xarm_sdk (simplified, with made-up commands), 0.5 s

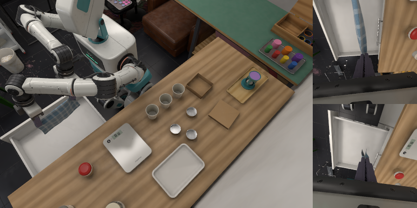R 361 112 1085, 26 1 -97, 0 100 0, 2. L 551 114 1086, 26 1 -97, -1 100 0, 2. Base. Camera 426 719 1932, -34 -29 -90, -68 73 1
right.set_servo_cartesian([360.5, 111.8, 1085.2, 179.8, 15.0, -179.8])
right.set_gripper_position(16)
left.set_servo_cartesian([551.4, 113.9, 1086.3, 179.8, 15.2, -179.5])
left.set_gripper_position(16)
base.move(0.0, 0.0, 0.0)

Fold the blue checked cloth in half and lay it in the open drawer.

right.set_servo_cartesian([374.9, 114.6, 970.0, 180.0, 15.1, -183.1])
right.set_gripper_position(7)
left.set_servo_cartesian([565.7, 105.4, 970.6, 179.6, 15.0, -183.2])
left.set_gripper_position(0)
base.move(-0.3, -0.1, 0.0)
